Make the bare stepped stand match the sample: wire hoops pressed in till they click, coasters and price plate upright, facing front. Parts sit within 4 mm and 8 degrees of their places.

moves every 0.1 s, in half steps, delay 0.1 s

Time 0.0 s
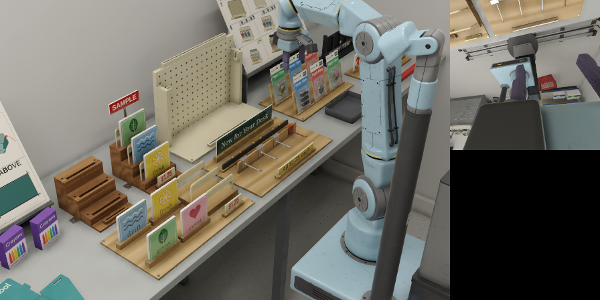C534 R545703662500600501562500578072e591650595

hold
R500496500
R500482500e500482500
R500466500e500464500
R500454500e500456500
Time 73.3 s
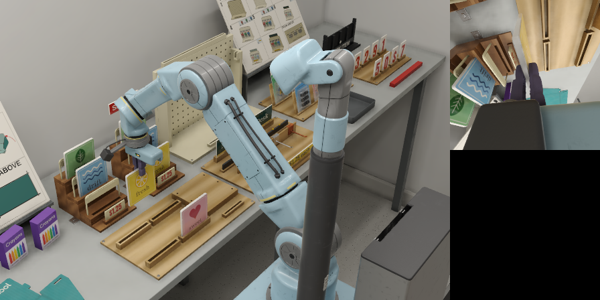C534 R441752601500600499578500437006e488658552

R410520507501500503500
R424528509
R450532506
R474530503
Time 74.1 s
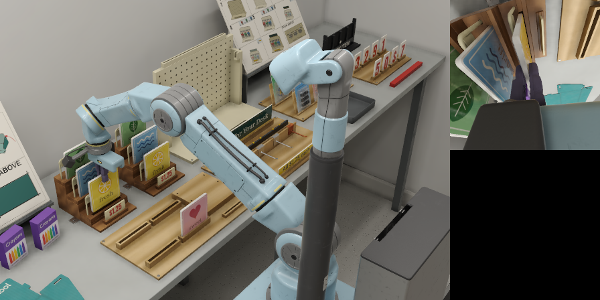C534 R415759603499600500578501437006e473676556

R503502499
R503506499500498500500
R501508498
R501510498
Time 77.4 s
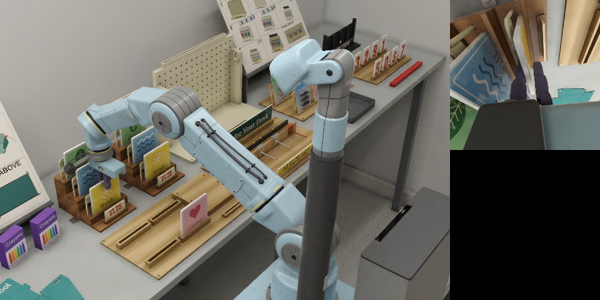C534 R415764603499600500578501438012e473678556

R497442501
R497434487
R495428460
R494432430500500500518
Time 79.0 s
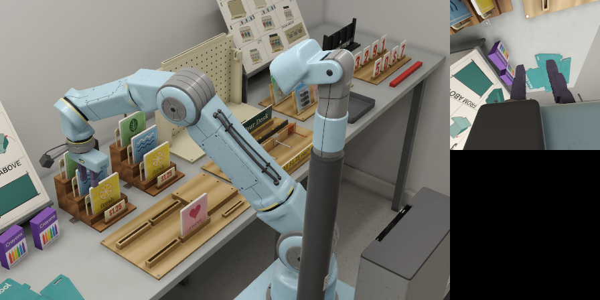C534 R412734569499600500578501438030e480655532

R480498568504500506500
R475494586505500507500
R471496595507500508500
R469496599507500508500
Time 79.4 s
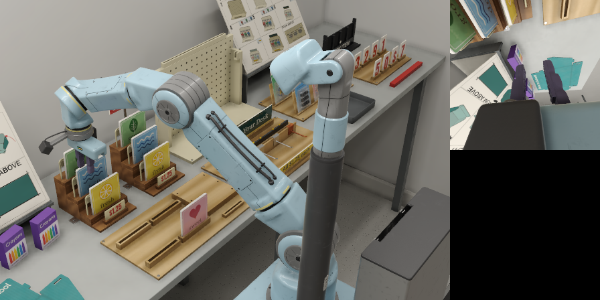C534 R408734582495600502578505437026e477661539

R471496599507500508500
R470502597507500508500
R473508587507500508500
R475512577507500508500
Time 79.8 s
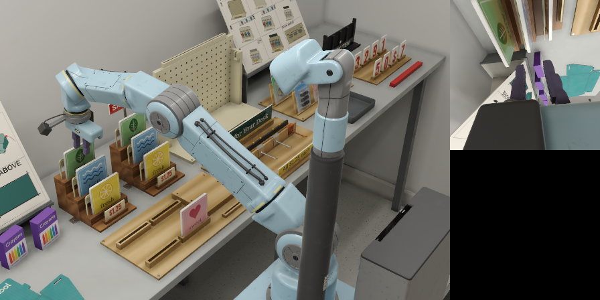C534 R401733603490599507577512438026e472674551

R478518563505500507500
R481526547
R488532530501500503500
R493530514
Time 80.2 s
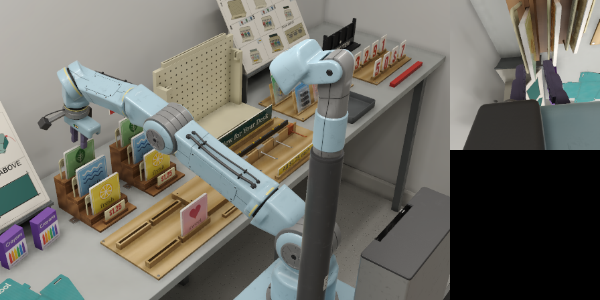C534 R396738617486598510577518438026e468692561

R496520504
hold
hold
hold
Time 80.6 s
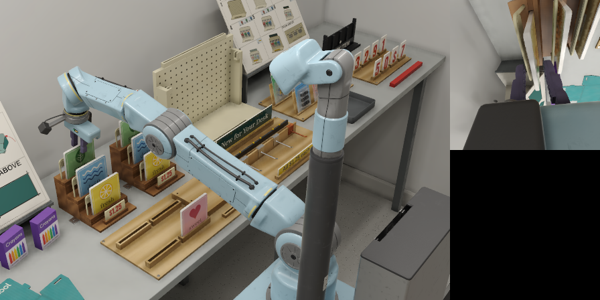C534 R396742619485598511577518438026e467696563

R500500500502500501486
hold
hold
hold
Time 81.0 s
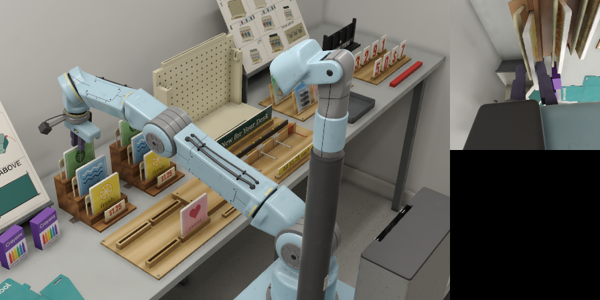C534 R396741619485598511576519438017e467695562

hold
hold
hold
hold
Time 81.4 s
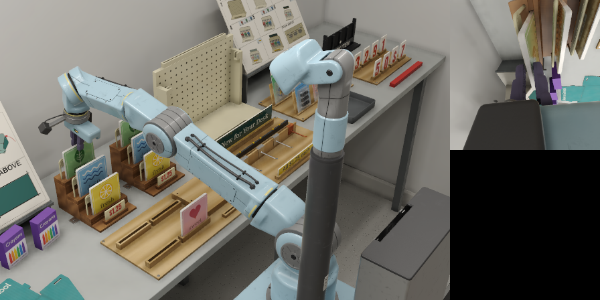C534 R396741619485598511576519438012e467695562

hold
hold
hold
R500488500
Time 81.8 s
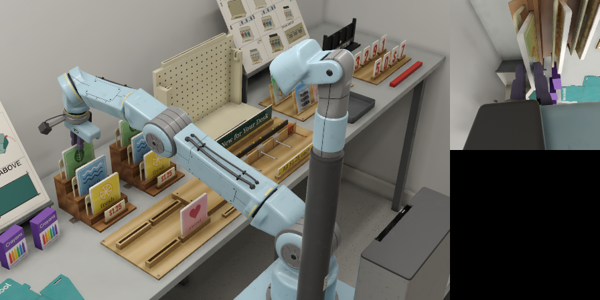C534 R396741619485598511576519438012e467695562

R501474498
R504460491
R505454480498500499518
R512462461497500496500
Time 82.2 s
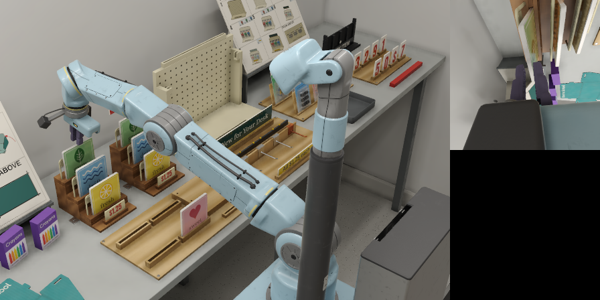C534 R396735617485598511576519438012e468693562

R519478444496500494500
R523482431496500494500
R525488419495500493500
R529494405493500492500e527420444
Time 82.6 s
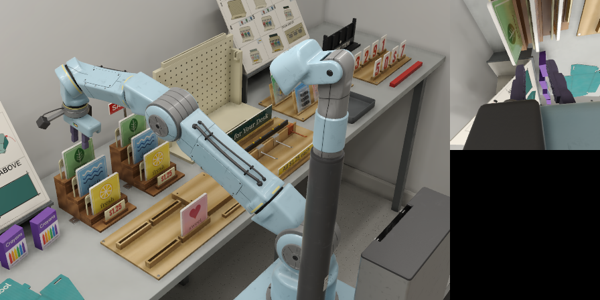C534 R400730607488599509577515438030e471678553

R533498398491500491500
R535498397492500489500
R532498400494500490500
R528498407493500492500
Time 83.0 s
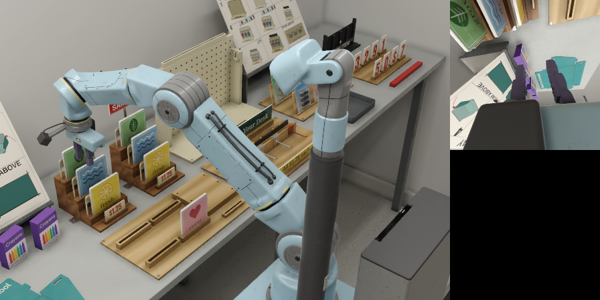C534 R407730583495600503578506438030e477662541

R524498429493500492500
R517500453
R507500477
R502500492498500499500
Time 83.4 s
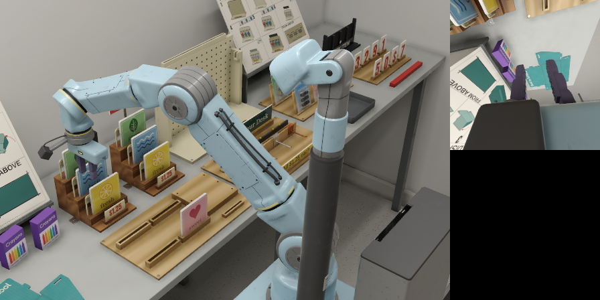C534 R412729569499600500578501437030e481654532

hold
hold
hold
hold
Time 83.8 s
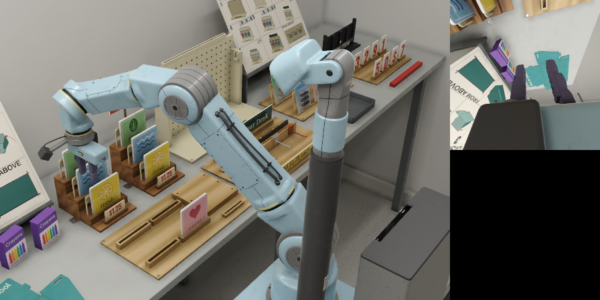C534 R412729569499600499578500437030e481654532

hold
hold
hold
hold
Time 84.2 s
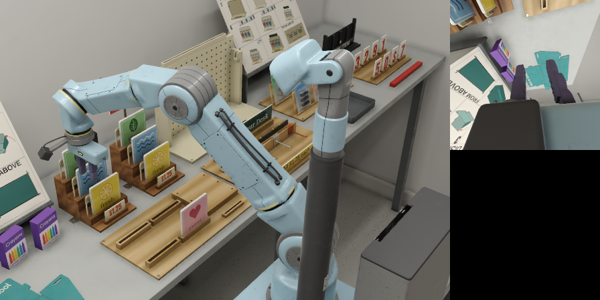C534 R412729569499600499578500437030e481654532

hold
hold
hold
hold
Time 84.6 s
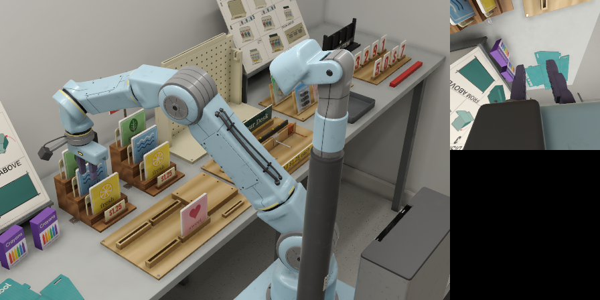C534 R412729569499600499578500437030e481654532

done
